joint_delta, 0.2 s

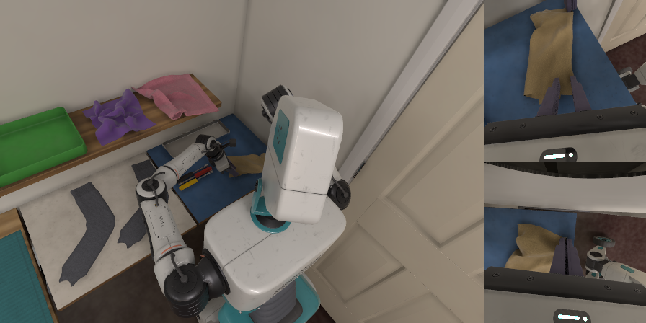R joints 128 -11 145 119 -114 -35 15, 361 -381 22, 1 -3 -100, -100 4 -1, 2. L joints 80 -5 -95 61 -75 58 -46, 450 -203 18, -14 -50 -85, -96 27 0, 24. Torso joints 294. Base. Camera -114 309 1020, 45 -44 -77, -58 -80 12

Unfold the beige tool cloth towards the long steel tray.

R499500500499499499501502 L498496499493500503497490 B500500500
